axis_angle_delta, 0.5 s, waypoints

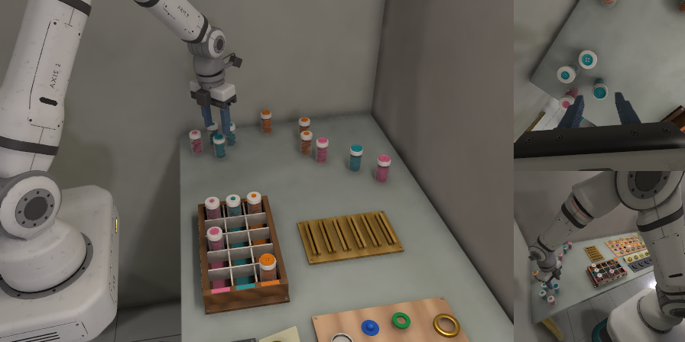R 433 365 94, 1 0 -100, 65 -76 0, 50. Base. Camera 347 -622 704, 14 78 -61, 97 -22 -5

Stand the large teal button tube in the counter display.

position: 0.1 -0.1 -4.7; gripper: 2.6
